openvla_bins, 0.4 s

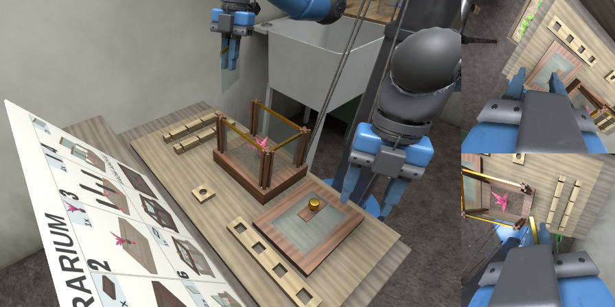R -4 -230 675, -10 87 48, -89 -29 35, 9. L 224 77 436, -7 85 52, -90 -28 34, 51. Base. Camera 540, -2 -75 -67

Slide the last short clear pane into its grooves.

139 150 104 129 170 165 0 128 128 128 128 128 128 139 128 128 128
